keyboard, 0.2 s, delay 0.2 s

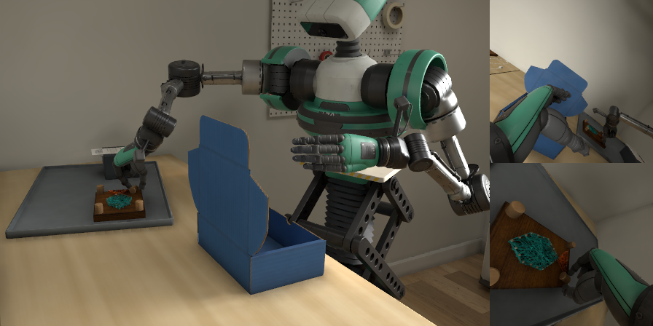R -285 382 1188, 9 91 40, -98 0 21, 11, tips 15 28 124, 15 64 126, 7 43 74, -10 40 66, -21 39 60. L 138 219 962, -86 15 49, 51 22 83, 96, tips 15 12 123, 21 -106 124, 4 -106 125, -13 -107 122, -28 -104 102. Base. Camera 430, 0 26 97, 100 -1 0

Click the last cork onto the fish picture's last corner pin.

R> x11 thumb 1 2 -2 index 1 -8 -3 middle 0 0 -2
